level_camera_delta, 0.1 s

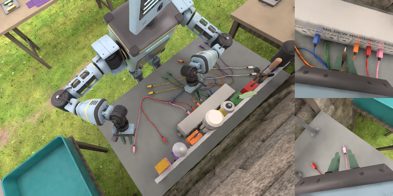R -241 835 112, -1 87 -49, -100 0 1, 26. L 186 919 393, 32 86 -39, -78 1 -63, 13. Base. Camera 972, -14 90 40, 99 16 0

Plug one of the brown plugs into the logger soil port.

R500500500 L500502500500500500487 B500500500
